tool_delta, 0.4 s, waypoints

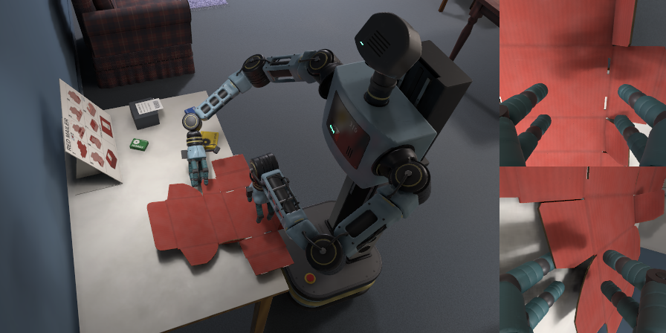R -123 1165 835, 15 58 -80, 25 -81 -53, 39, tips 18 -28 131, 19 28 131, -19 28 131, -19 -28 131. L 89 1099 692, 1 100 -1, 33 -1 -94, 69, tips 18 43 131, 19 -43 131, -19 -43 131, -19 43 131. Base. Camera 1839, 4 79 62, 100 -5 0

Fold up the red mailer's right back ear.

R500500500500500500501t500500501i500500500m500500500r500500500 L456477563501499500501t500500500i500500500m500500500r500501500 B500500500
